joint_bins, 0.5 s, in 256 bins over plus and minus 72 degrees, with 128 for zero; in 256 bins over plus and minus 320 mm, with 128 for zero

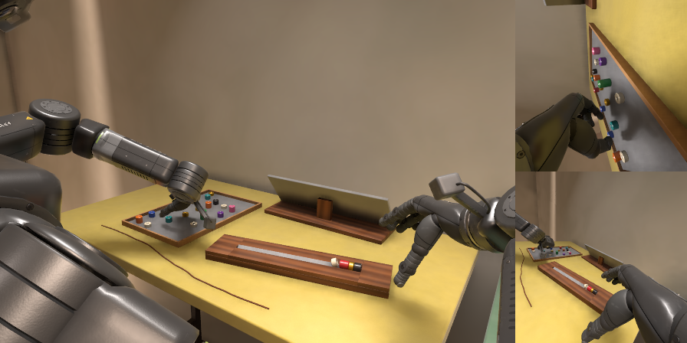R joints 48 53 -9 91 102 -73 -12, 546 -293 134, 1 58 -81, 81 47 35, 96, tips 15 -12 123, 21 106 124, 4 106 125, -13 107 122, -28 104 102. L joints 108 30 -117 91 43 -99 57, 596 305 39, -14 79 -60, -98 -18 0, 22, tips 15 -22 124, 15 -73 126, 6 -44 74, -10 -41 66, -21 -39 59. Torso joints 169. Base. Camera -7 -450 407, 76 59 -27, 61 -79 0

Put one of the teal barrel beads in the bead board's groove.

128 128 128 128 128 128 128 255 128 128 128 128 128 128 128 128 128 128 128 128 128 128 128 123 127 127 126 125 130 131 31 128 126 128 128 132 128 128 128 128 128 128 128 128 128 128 128 128 128 128
